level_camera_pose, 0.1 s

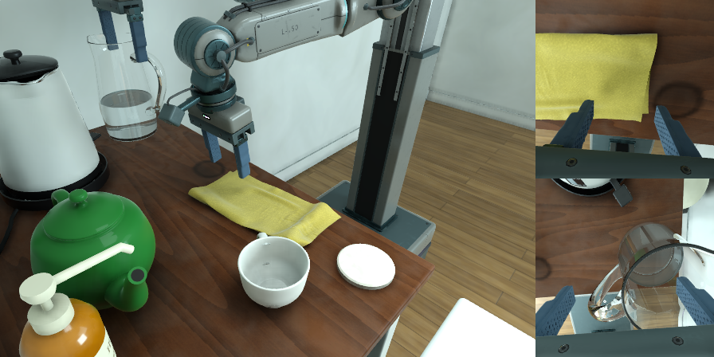R -279 195 741, 0 100 0, -71 0 71, 110. L -65 340 553, 11 99 12, -73 0 68, 66. Camera 392, 1 56 83, 100 -1 0
R430549435500600500429500571110 L484585388511599512427500568066

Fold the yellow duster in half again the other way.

L483588387510598515424498564036
